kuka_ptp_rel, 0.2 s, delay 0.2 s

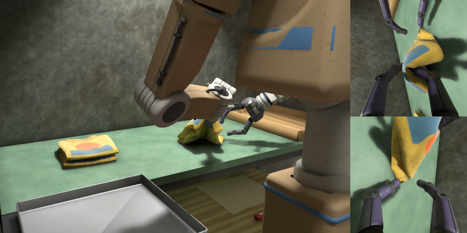R joints 55 38 -97 85 -5 -11 88, 492 -130 859, 54 56 -63, 66 18 73, 36, tips 0 -27 146, 0 26 147. L joints 30 12 -78 91 27 -47 37, 466 -14 913, 78 -38 -50, -47 18 -86, 2, tips 0 6 147, 0 -12 147. Torso joints 592. Base. Camera -389 614 1175, 84 -49 -24, -51 -86 1

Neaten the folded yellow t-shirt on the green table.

R: PTP_REL {A1 -1.76, A2 -1.19, A3 0.76, A4 -0.65, A5 2.06, A6 -1.21, A7 0.93}
R: GRIP(36.2)
L: PTP_REL {A1 0.01, A2 0.00, A3 0.02, A4 -0.03, A5 -0.05, A6 0.01, A7 0.03}
L: GRIP(0.0)
